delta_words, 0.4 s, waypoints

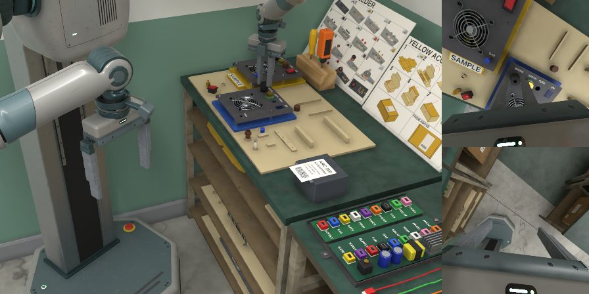R -206 728 940, 0 100 0, -64 0 -77, 128. L 170 939 1789, 0 100 0, 85 0 -53, 27. Base. Camera 1027, 1 57 82, 100 -1 0

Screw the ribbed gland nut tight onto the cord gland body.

R right 0 tipaway 0 L right 0 cw 58 close 3 B500500500
